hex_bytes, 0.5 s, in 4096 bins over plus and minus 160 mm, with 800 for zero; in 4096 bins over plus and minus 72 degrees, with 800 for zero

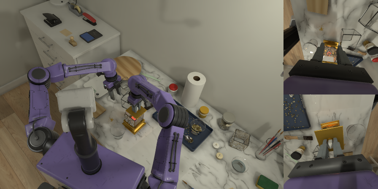R 20 1020 739, 0 100 -1, -67 0 -74, 20. L -100 1018 828, 15 98 -14, 67 0 74, 41. Base. Camera 1954, 4 77 64, 100 -5 0

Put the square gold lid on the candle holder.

7CC80B829800800800FFF8048017F68008008008F3800800800
